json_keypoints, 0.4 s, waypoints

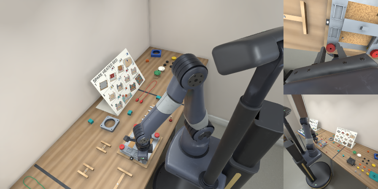R 260 201 879, 1 0 -100, 44 -90 0, 37. Base. Camera 13 554 1753, 39 -60 -70, -87 -49 -6
{"arm": {"points": [258.9, 200.1, 999.5, 247.6, 226.0, 879.5, 272.4, 175.0, 879.5]}, "base": [0.0, 0.0, 0.000]}

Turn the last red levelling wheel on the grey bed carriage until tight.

{"arm": {"points": [259.6, 200.1, 1000.1, 255.2, 209.2, 880.2, 265.7, 192.1, 880.1]}}
